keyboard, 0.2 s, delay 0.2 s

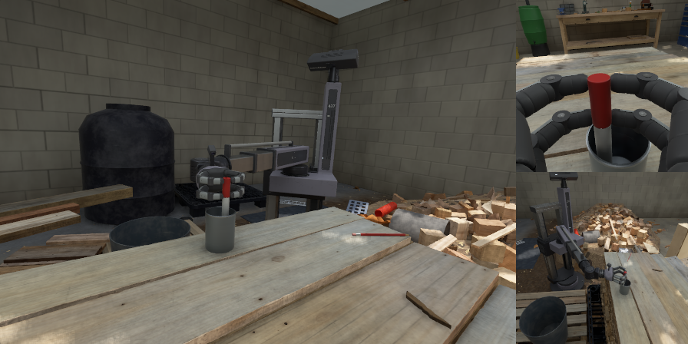R -63 152 591, 45 1 -90, -90 3 -45, 14, tips 18 -17 130, 18 13 130, -18 14 129, -18 -15 130. Camera 974, 1 18 98, 100 -5 0

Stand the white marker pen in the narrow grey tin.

> f2 x14
